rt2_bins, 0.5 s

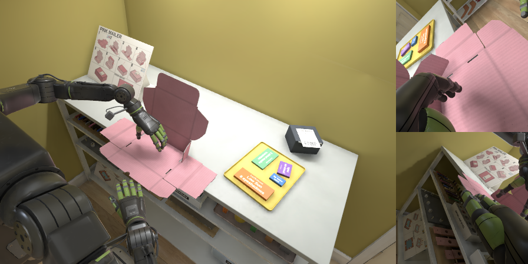R 237 -110 794, 21 36 -91, 47 78 41, 29, tips 56 104 74, 27 143 97, 5 153 102, -17 145 98, -39 122 87. L 482 22 864, 6 0 -100, -7 100 -1, 96, tips 15 11 123, 21 -105 124, 4 -105 125, -13 -105 122, -28 -103 103. Base. Camera 6 -512 1565, 63 40 -67, 58 -81 7

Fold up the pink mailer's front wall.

0 122 145 103 144 118 127 176 128 128 128 128 128 128 128 128 128 128 128 128 128 128 128 136 130 113 130 128 128 66 128 117 128 128 139 128 128 138 128 128 138 128 129 133 131 128 128 128
